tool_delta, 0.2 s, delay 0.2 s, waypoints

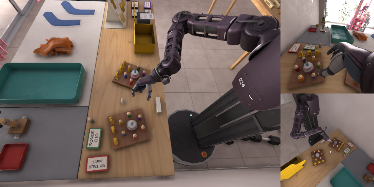R 26 568 288, -14 84 -52, -97 0 25, 41, tips 13 3 105, 13 75 105, 6 37 62, -8 33 55, -18 33 50. Camera 775, 4 88 47, 100 -4 0

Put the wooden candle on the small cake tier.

R497498496500500500499t500500500i500500500m500500500r500499500l500500500
